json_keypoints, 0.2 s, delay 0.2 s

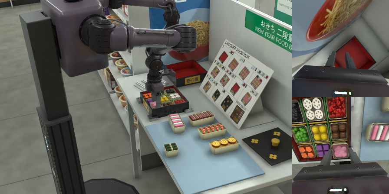R 368 -47 67, 0 0 -100, -17 -98 0, 52. L 697 280 175, 26 19 -95, 57 -82 0, 30. Base. Camera -360 -1399 980, 39 78 -50, 88 -48 -6
{"right": {"points": [368.3, -47.5, 187.1, 374.2, -11.9, 67.1, 361.8, -82.7, 67.0]}, "left": {"points": [664.9, 257.9, 288.1, 710.9, 259.8, 174.5, 682.4, 301.1, 174.7]}, "base": [0.0, 0.0, 0.000]}

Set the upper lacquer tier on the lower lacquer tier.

{"right": {"points": [368.8, -49.4, 193.1, 375.3, -10.8, 73.2, 361.8, -87.5, 73.1]}, "left": {"points": [663.9, 256.7, 286.7, 709.5, 259.0, 172.9, 680.3, 299.8, 173.1]}, "base": [-0.1, -0.1, 0.000]}
